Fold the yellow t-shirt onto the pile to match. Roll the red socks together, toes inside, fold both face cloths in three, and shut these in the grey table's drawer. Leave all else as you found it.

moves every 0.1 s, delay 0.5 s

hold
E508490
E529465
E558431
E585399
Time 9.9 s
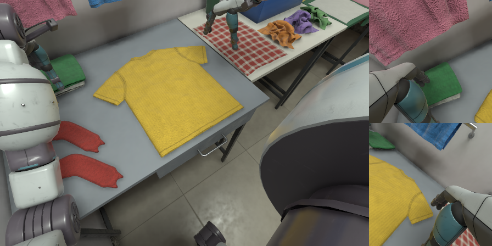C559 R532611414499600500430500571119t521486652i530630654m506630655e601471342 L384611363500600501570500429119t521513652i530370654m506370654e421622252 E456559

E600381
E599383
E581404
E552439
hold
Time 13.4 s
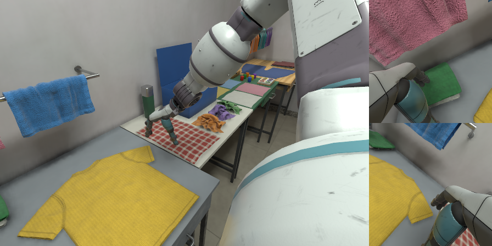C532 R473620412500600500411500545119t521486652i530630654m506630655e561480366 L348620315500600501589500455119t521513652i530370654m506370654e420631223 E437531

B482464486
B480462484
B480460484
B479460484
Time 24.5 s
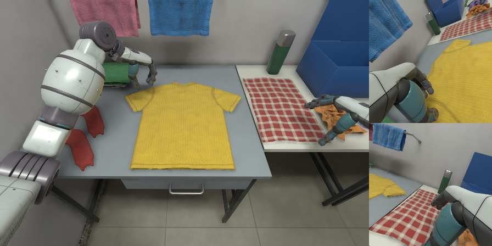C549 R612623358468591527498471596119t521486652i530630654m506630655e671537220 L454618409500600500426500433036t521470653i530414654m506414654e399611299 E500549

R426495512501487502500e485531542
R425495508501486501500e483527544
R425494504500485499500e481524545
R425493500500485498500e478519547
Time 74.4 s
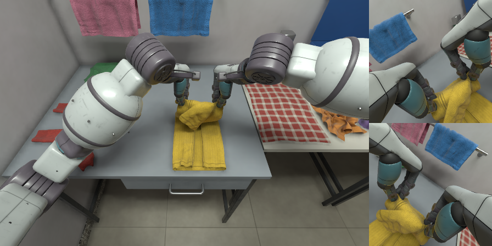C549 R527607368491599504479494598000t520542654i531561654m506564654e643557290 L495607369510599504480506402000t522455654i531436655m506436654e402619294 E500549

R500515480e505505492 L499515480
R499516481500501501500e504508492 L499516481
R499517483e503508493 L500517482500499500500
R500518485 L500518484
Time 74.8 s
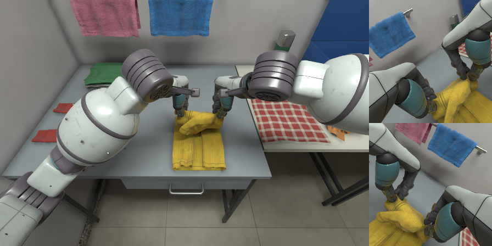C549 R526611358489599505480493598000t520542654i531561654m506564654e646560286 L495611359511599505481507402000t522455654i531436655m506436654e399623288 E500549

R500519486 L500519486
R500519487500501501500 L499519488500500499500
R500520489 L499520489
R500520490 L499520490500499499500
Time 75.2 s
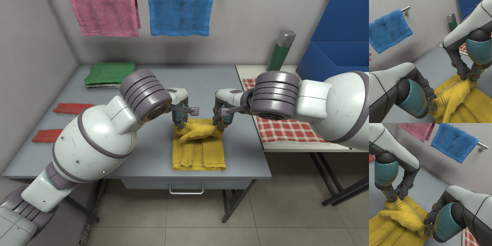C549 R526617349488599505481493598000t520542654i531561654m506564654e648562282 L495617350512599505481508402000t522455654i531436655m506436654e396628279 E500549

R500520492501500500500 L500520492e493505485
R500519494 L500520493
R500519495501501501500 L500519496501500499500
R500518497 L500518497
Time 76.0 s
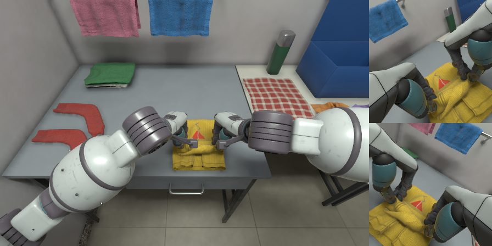C549 R526632341487599506482492598000t520542654i531561654m506564654e649570278 L495632342513599506483508402000t522455654i531436655m506436654e391633267 E500549

hold
hold
R501500500497500499500t503520494i498491497m500498499 L499501500497499501500t501483494i499511496m500503498
R501499500494500498500t502506497i499509502m500509500 L499500500494499502500t500497498i499496499m499491500
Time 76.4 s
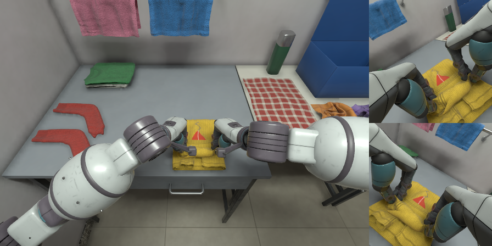C549 R526636340486599507483491598000t520542654i531561654m506564654e649571277 L495636341514599507483509402000t522455654i531435655m506436654e390635264 E500549

R502498501492500499500t501490499i499522501m500522501 L499499500493500502500t499513499i499481500m500486499
R502498500492500500500t501482500i499526500m500519500 L498498500493500501500t499519500i499476501m500481500
R502497499492500500500t500479500i499524498m500520500 L498497498492500500500t499522500i499477499m500480500
R501496496493500500500t500489500i499519497m500515499 L498496496492500500500t499516500i500488499m500486501
R501497494493500500500t500497500i500512497m500513499 L499497494492500500500t500505500i500496499m500493501
R501498493493500500500i500502500m500505500 L499498493493500500500t500499500
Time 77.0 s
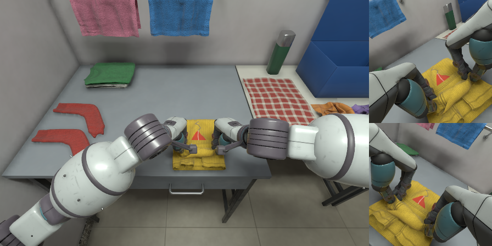C549 R527636340488599503483495598001t520543654i530564655m506566654e649571278 L494636341513599503483505402000t522455653i531435655m506434654e391635265 E500549

R500498492493500500500i501496501m500497501 L500498492493500500500i500501500
R500499491494500500500i500494502m500494501 L500499491494500500500m500501500e501498504
R500499489494500500500 L500499490495500500500t500499500
R500500488495500500500i500498501 L499500488495500500500
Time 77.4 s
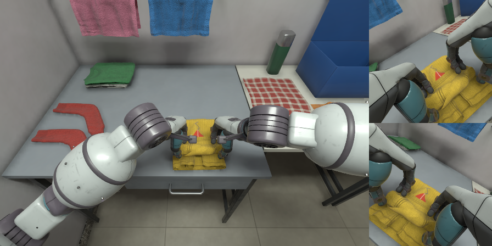C549 R527635339488599492483505598046t521525653i529592654m506590654e648568280 L494635339512599493483495402045t521476653i529409655m506411654e393634268 E500549

R500499487495500500500 L500500487495500500500
R500500486495500500500e501495500 L500500487495500500500
R500500486495500500500 L500499487495500500500
R499500487495500500500 L500499488495500500500
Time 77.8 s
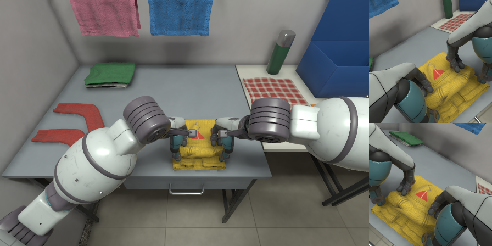C549 R527634335488598484483514597047t521525653i530593654m506593654e648567280 L494634336512598483483486402045t521475653i530409654m506409655e395634270 E500549

L500500491
R500500497498500500500
R500500500 Lm500500499
hold
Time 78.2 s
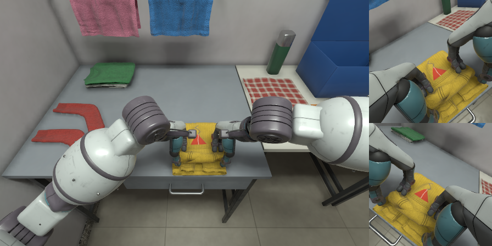C549 R528634330488597477483521596045t521525653i530591655m506590654e649566280 L493634330512597477483479404045t521475653i530409654m506410655e395634270 E500549

hold
hold
hold
R500501501
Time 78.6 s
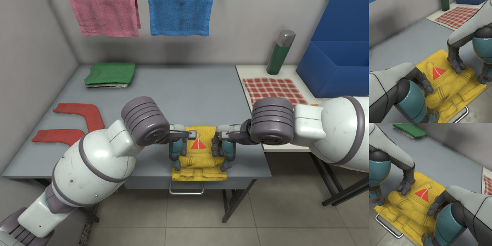C549 R527634326488595472483525595045t521525653i530591655m506590654e649565280 L493634327512595473483475405045t521475653i530409654m506410655e395635269 E500549

Lm500500501
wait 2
R501496500501499500500t500498500i500501500m500502500 L500499500
R501493501502497500500t500495500i500505500m500505500 L500498501
R501490501502496500500t500492500i500508500m500509500 L499496501
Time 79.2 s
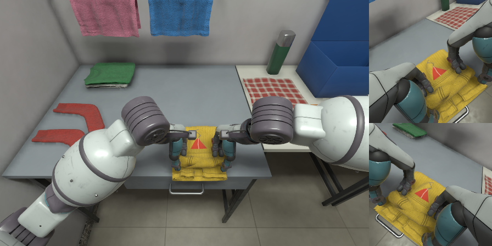C549 R527634326488595472483526595045t521525653i530591655m506590654e649565280 L493634327512595473483475405045t521475653i530409654m506410654e396635269 E500549

R501490501502496500500t500490500i500511500m500511500 L499496501
R502490502502496500500t500489500i500511500m500511500 L499496501e496494506
R502490502502496500500t500488500i500511500m500511500 L499496501e493491509
R501490503503495500500t500488500i500511500m500511500 L499495501e490488510
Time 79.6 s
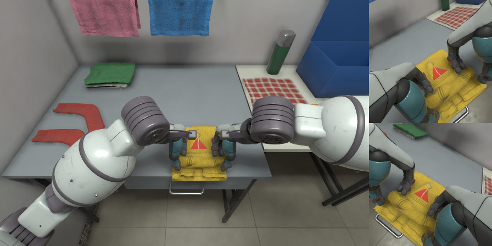C549 R528633326488596473482525595046t521525653i530591655m506591654e649565280 L493634327512595473483475405045t521475653i530409654m506410655e396634269 E500549

R501490504503495500500t500488500i500511500m500511500 L499496501e491489509
R500491504503494500500t500488500i500511499m500511500 L499495501e495492507
R500493505503492500500t500489500i500511499m500511500 L499496501499500500500e499496504
R499494507503489501500 L499496501
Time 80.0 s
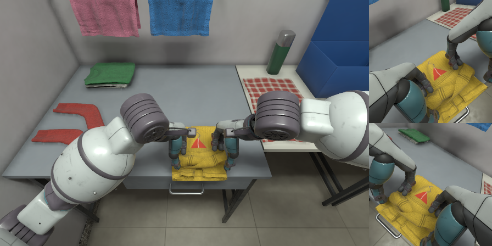C549 R528629327490596475477522595070t521513653i530604655m506604654e650563279 L493632327512595473483475405045t521475653i530409654m506410655e395634271 E500549

R498495509503488501500 L500497501500501500500
R497496512503486501500 L500498500501501500500
R496495516504485500500 L501498501502502500500
R496495520504484500500
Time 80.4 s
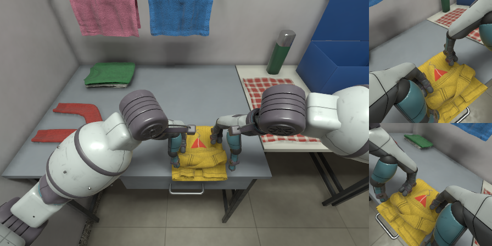C549 R528625329492597478469518593099t521498653i530618655m506618655e651561278 L493630327512595473483475405045t521475653i530409654m506410655e392629274 E500549

R496496522504484501500e496494508 L502499501502502500500
R496497524504483501500 L502498500502502500500
R495496526504482501500 L503498500502502501500
R494496527504482501500 L503499500502502501500
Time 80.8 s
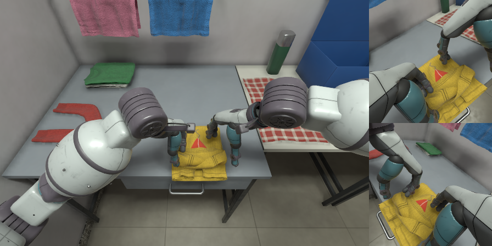C549 R528624333495598482453514587110t521493653i530623654m506623654e652560278 L492629328512596473482475405045t521475653i530409654m506410655e392629275 E500549

R494497527504482501500 L503500501502502500500
R495498526504482501500 L503499501501502500500
R495498523505481501500 L504499500501502500500
R496498520505482501500e491498512 L505499500502503500500
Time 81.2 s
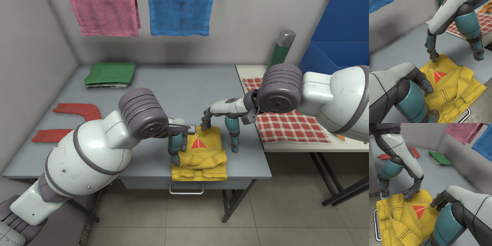C549 R526622342498599486434509574110t521493653i530623654m506623654e650558281 L493629328511596475480478405045t521475653i530409654m506410655e392628275 E500549

R496498516505482501500 L505500500
R497499512504483500500 L505500501502501500500
R498500507503483500500 L505500501501501501500
R497501503502486500500 L506500500501501501500
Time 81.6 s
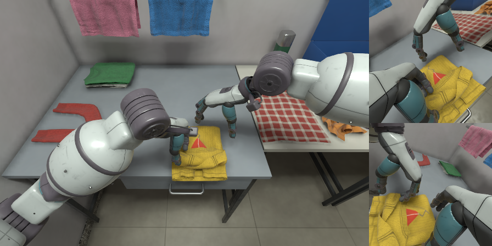C549 R524621353500600491417505555110t521493653i530623654m506623654e646558287 L494628328509597477477480405045t521475653i530409654m506410655e392628276 E500549

R496502501501489501500 L507501500501500501500
R494505499500492500500 L508501500
R492506498500493500500 L508501500501500501500
R490507498500494500500 L508502501
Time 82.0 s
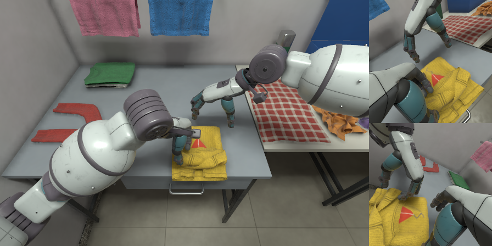C549 R522620359501600498406501533110t521493653i530623654m506623654e642558291 L496628329508597479475482405045t521475653i530409654m506410655e393628277 E500549

R490508499500494500500 L508503500
R490508499500494500500 L508502500
R489508498500495500500e491502508 L507501500501500501500
R490507498500495500500 L506501501
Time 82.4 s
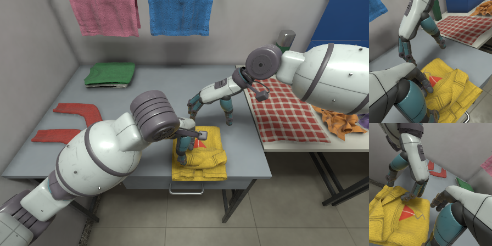C549 R520621359500600499402500518110t521493653i530623654m506623654e639560294 L499628329507598480475483405045t521475653i530409654m506410655e395628278 E500549

R491507498500495500500 L506501500
R491508498500496500500 L506502500
R492507499500497500500 L506502500
R493505499500497500500 L505501500501500500500
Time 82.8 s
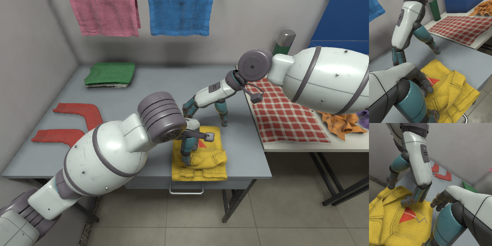C549 R516624359500600499400500510110t521493653i530623654m506623654e636562297 L502629329506598481475483405045t521475653i530409654m506410655e398629280 E500549

R493505499500497500500 L505501500
R495503499
R498501500500499500500
R501500500
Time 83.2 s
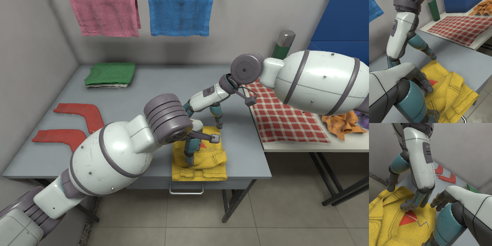C549 R512627358500600499400500504110t521493653i530623654m506623654e633564299 L505630329505598482475483405045t521475653i530409654m506410655e401629281 E500549

hold
hold
R500502500
R500506500
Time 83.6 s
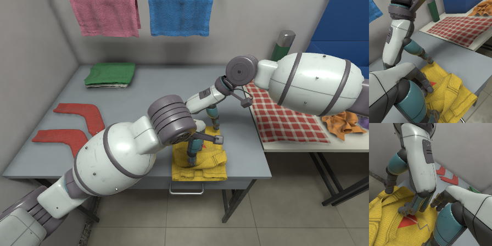C549 R510629357500600499400500501110t521493653i530623654m506623654e631565301 L506631329505598482475484404045t521475653i530409654m506410655e402630281 E500549

R500509500
R500511500
R500510500
R500510500
R500510500
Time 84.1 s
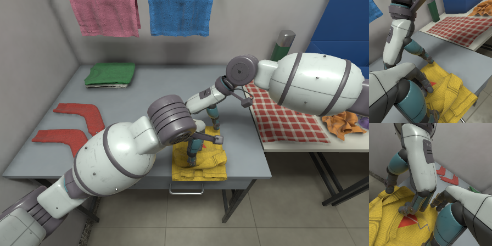C549 R510629358500600499400500500110t521493653i530623654m506623654e631565301 L506631329505598482475484404045t521475653i530409654m506410655e402630281 E500549

R500510500
R500508500
R500505500
R500504499
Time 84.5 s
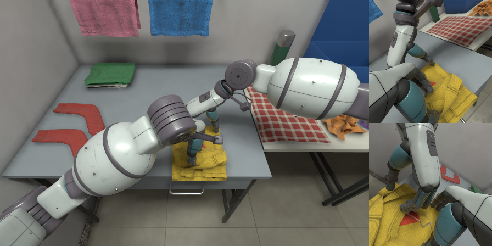C549 R510633357500600499400500500110t521493653i530623654m506623654e630567301 L506631329505598482475484404045t521475653i530409654m506410655e402630281 E500549

hold
R500502500
R500502500
hold
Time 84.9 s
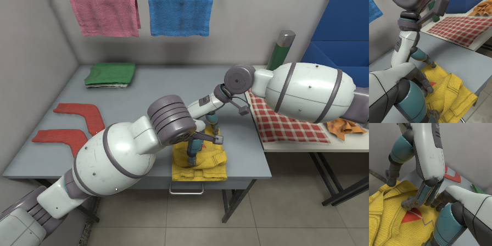C549 R510637358500600499400500500110t521493653i530623654m506623654e630569301 L506631329505598482475484404045t521475653i530409654m506410655e402630281 E500549

R500501500
hold
hold
hold
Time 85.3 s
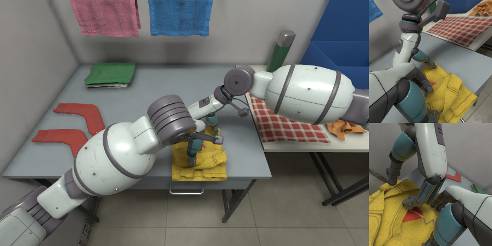C549 R510638357500600499400500500110t521493653i530624654m506623654e630570300 L506631329505598482475484404045t521475653i530409654m506410655e402630281 E500549

hold
R500501500
R500502500
R500503500
R500503500
Rm501500500
Rt501500500
hold
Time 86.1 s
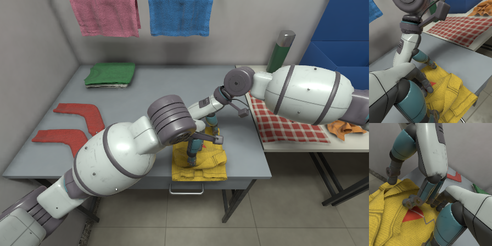C549 R510638357500600499400500500110t521493653i530624654m506623654e630570300 L506631329505598482475484404045t521475653i530409654m506410655e402630281 E500549

R500502500
hold
hold
hold
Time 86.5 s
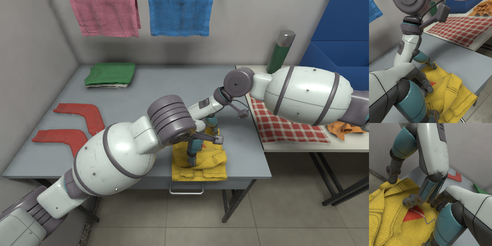C549 R510639357500600499400500500110t521493653i530624654m506623654e630571300 L506631329505598482475484404045t521475653i530409654m506410655e402630281 E500549

hold
R500501504i500499501m499500501 L500502500
R500501509m499500501 L500504500
R500502512m499500500 L500505500
R500502513 L500505500
R500502512t500500499
R500501513 L500502500
R500502512
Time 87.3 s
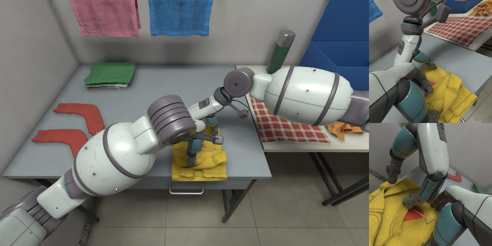C549 R510639358500600499400500500111t521493653i530624654m506623654e630571300 L506631329506598482475484404045t521475653i530409654m506410655e402630281 E500549

R500502513t499500500
R500501512i500500499
R501501513
R501501513
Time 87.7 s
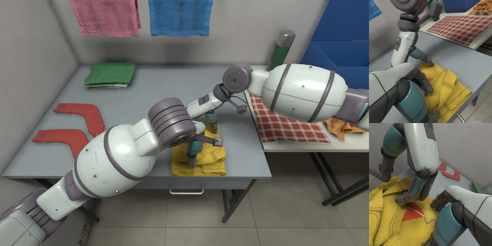C549 R510639363500600499400500500110t522493653i530623655m506623654e628571302 L506632329505598482475484404045t521475653i530409654m506410655e402630280 E500549

R500502513t499500500
R500502512e494497506
R500502512
R500501513t498500500
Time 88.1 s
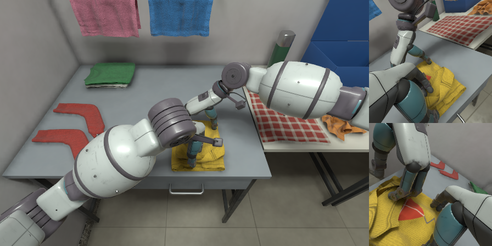C549 R510639367500600499400500500110t522493653i530623655m506623654e625572304 L506633329505598482475484404045t521475653i530409654m506410655e402631280 E500549

R500501512t498500501i499500501
hold
hold
R500502501
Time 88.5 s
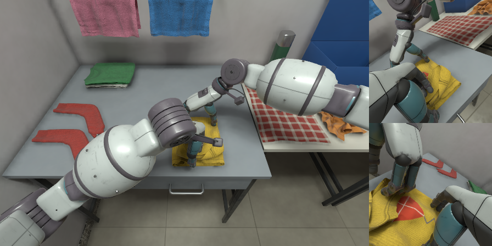C549 R510639372500600499400500500110t522493653i530623654m506623654e623572306 L506633329505598482475484404045t521475653i530409654m506410655e402631280 E500549

Rt501504501i500497500m500498500
Rt501508502i500494501m500496500
Rt501512502i500492501m500495500
Rt500509501i500495501
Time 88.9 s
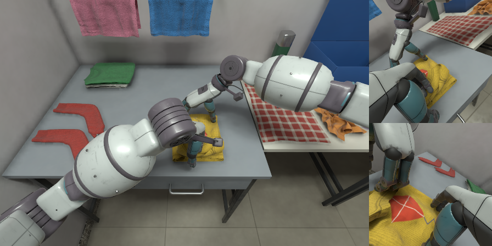C549 R510639376500600499400500500111t521492653i529624655m506623654e621572307 L506632329505598482475484404045t521475653i530409654m506410655e402630280 E500549

Rt500504500 L499501501
Rt500499500i501500500
Rt500497499
Rt500497499i500501499
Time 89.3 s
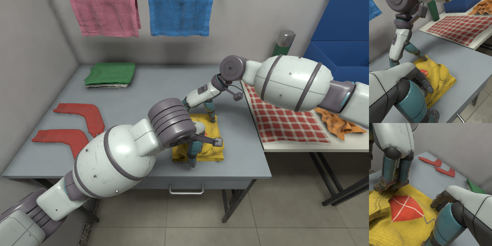C549 R510639376500600499400500500106t521495654i529621655m506622654e621572307 L506632329506598482475484404045t521475653i530409654m506410655e402630280 E500549

Rt500496499i500502499m500500501
hold
hold
hold
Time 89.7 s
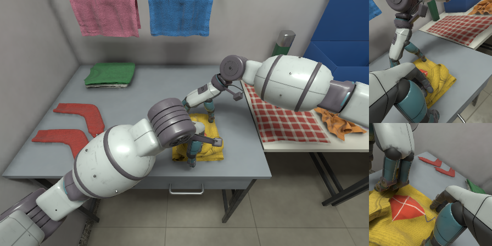C549 R510639376500600499400500500096t521501655i529617656m506619654e621572308 L506633330505598482475484404045t521475653i530409654m506410655e401630280 E500549

hold
Rt500499500
R501502501
R501502504i500501500 L500501500
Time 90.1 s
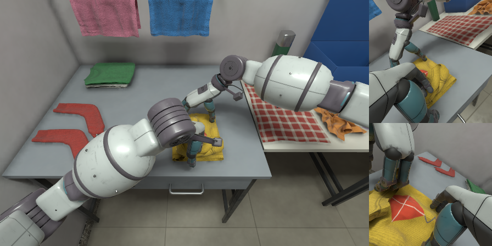C549 R510639376500600499400500500102t521497654i529619655m506619655e621572308 L506633330506598482475484404045t521475653i530409654m506410655e401630280 E500549

R500502508 L500503500
R500502511 L500504500
R500502512 L500505501
R500502512 L500504501
R500502512 L500504500
R500502512 L500503500
R501502512 L500503500
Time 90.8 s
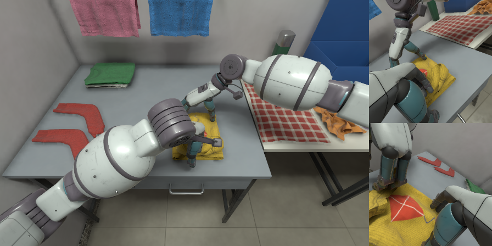C549 R510639378500600499400500500104t521496654i530620655m506619655e620572308 L506633329505598482475484404045t521475653i530409654m506410655e401631280 E500549

R500502512 L500503501
R501502512e493497506 L500503501
R500502511 L500503501
R501501512 L500502500
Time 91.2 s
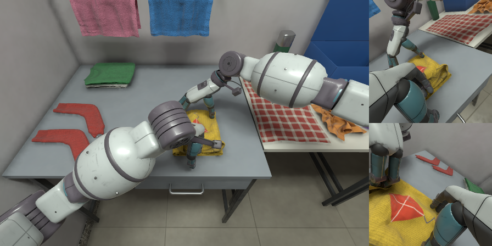C549 R510639383500600499400500500104t521495654i530620655m506619655e617573310 L506635329505598482475484405045t521475653i530409654m506410655e401631279 E500549

R500502511 L500502500
R500502512
R500502511
R500502511
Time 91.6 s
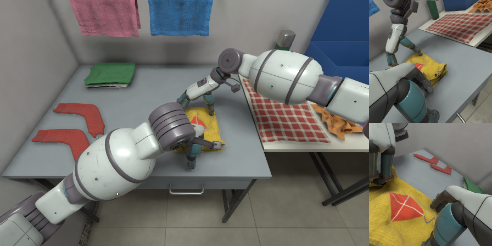C549 R510639387500600499400500500104t521495654i530620655m506619655e614573312 L506636330505598482475484404045t521475653i530409654m506410655e401631278 E500549

R500502507
R500502504
hold
L500501500
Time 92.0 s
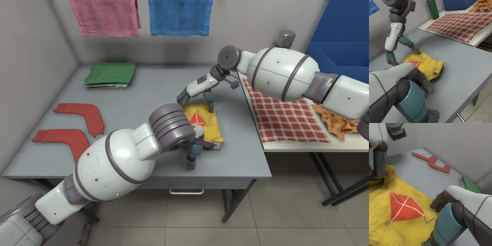C549 R510639391500600499400500500104t521495654i530620655m506619655e612572313 L506636330505598482475484404045t521475653i530409654m506410655e401632278 E500549

hold
hold
hold
L499497500
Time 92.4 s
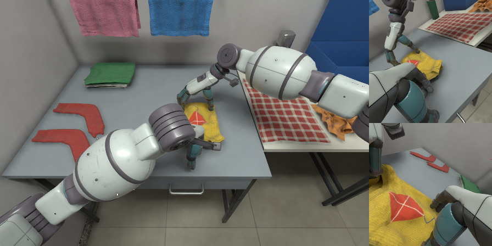C549 R510639394500600499400500500104t521495654i530620655m506619655e610573314 L506636330505598482475484404045t521475653i530409654m506410655e401632278 E500549

L499493499
L498490499
L498490499501500501500
L497490499
L497490498501501500500
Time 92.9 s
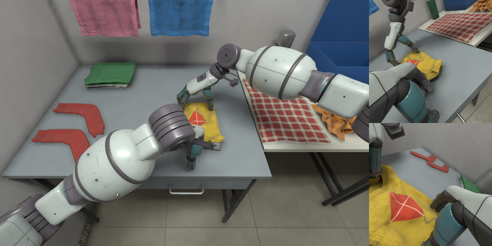C549 R510639394500600499400500500104t521495654i530620655m506619655e610573314 L506637329506598482475484404045t521475653i530409654m506410655e401632278 E500549

R501502500500502499500 L495489498e495494504
R502502500500505499500 L493488499501500500500
R503502501500506500500 L492488499
R503502501500507500500 L491488498501500500500
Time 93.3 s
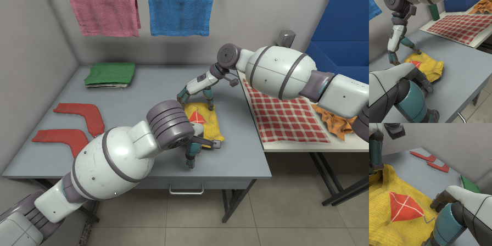C549 R510639394500600499400500500104t521495654i530620655m506619655e610573314 L505633329505598483475485404045t521475653i530409654m506410655e401631279 E500549

R503502500500507500500 L489488498501500500500
R502502500500508499500 L487489499
R503502500500509500500m500499500 L483490499502499501500
R503501500500510500500e509494496 L478490501503499502500
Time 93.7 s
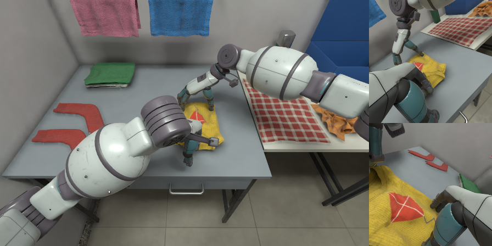C549 R511639394500600499400500504104t521495654i530620655m506620655e611572314 L503628328505599485475486404045t521475653i530409654m506410655e399629281 E500549

R504502499500511500500 L470490504504499502500
R504501499500511499500 L465490507504499501500
R504502498500512499500 L459491511504498501500
R504502498500513500500 L458492514504498502500
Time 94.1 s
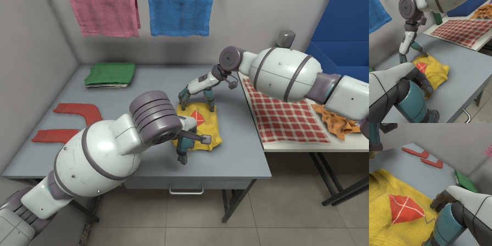C549 R511639394500600499401500514104t521495654i530620655m506620655e613572313 L498624327505599486475488404045t521475653i530409654m506410655e396627281 E500549

R504502497500514500500 L458494516503498502500e463481485
R505502497500515500500 L460495518504499502500
R504501497500516500500 L464496520504499502500
R504502496500517500500e511491494 L469498521503499502500
